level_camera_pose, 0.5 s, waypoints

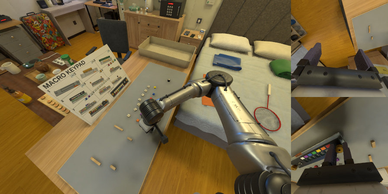R 22 505 173, 0 100 0, -73 0 -68, 21. L -449 233 -108, 0 100 0, 87 0 50, 94. Base. Head -30 54. Camera 571, 0 81 58, 100 0 0
R505626293500600500427500432021 L388558223500600500587500550094 B500500500 E500500

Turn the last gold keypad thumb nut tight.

R505626293500600500401500490013 E501500
